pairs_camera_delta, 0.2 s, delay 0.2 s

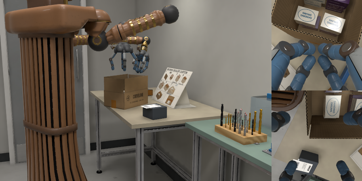R -85 -162 2057, 0 99 16, 99 -2 11, 132, tips 0 -76 179, 75 0 179, 0 76 179, -75 0 179. L 27 -164 2357, -21 92 -35, -89 -32 -32, 14, tips 0 17 179, 17 0 178, 0 -17 178, -17 0 179. Base. Camera 467, 0 -99 -16

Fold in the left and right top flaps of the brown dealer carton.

R: position x=-2 y=+0 z=+1 grip=+1 thumb thumb_x=+0 thumb_y=+0 thumb_z=+0 index index_x=+0 index_y=+0 index_z=+0 middle middle_x=+0 middle_y=+0 middle_z=+0 ring ring_x=-1 ring_y=+0 ring_z=+0 | L: position x=-1 y=+0 z=+1 grip=-1 thumb thumb_x=+0 thumb_y=+0 thumb_z=-1 index index_x=+0 index_y=+0 index_z=+0 middle middle_x=+0 middle_y=+0 middle_z=+0 ring ring_x=+0 ring_y=+0 ring_z=+0 | base forward=+0 left=+0 turn_left=+0.0
